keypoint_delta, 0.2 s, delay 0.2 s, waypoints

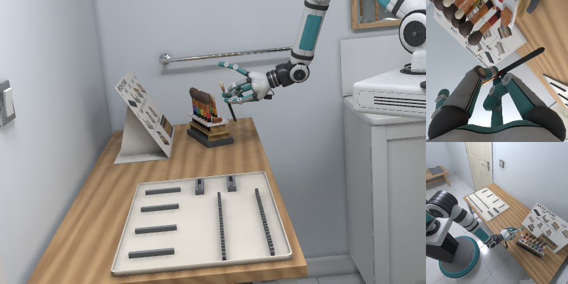R 15 384 1999, -95 29 12, -15 -8 -99, 12, tips 0 -10 148, -20 7 93, 9 13 148, -9 13 148, -109 -35 131. Base. Camera 571, -3 26 97, 100 10 0

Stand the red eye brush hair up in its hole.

R506520597485438475491442497t500502499i500500500m499498499r501498499l499500499 B501500500
